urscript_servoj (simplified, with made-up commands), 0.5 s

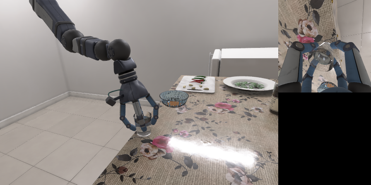R joints 16 42 49 0 -73 -135, 574 -160 38, 29 -8 -95, -46 86 -22, 49, tips 0 -34 146, 32 0 147, 0 32 146, -32 0 146. Torso joints 369. Camera 789 -599 334, -42 84 -35, 90 42 -7
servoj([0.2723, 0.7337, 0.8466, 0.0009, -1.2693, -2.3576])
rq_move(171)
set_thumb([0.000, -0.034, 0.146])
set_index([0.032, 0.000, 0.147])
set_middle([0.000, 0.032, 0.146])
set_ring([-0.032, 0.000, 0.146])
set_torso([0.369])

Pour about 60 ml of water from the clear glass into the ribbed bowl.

servoj([0.2555, 0.6998, 1.0134, 0.0289, -1.3748, -2.3785])
rq_move(196)
set_thumb([0.000, -0.023, 0.143])
set_index([0.016, 0.001, 0.141])
set_middle([0.000, 0.017, 0.141])
set_ring([-0.016, 0.000, 0.140])
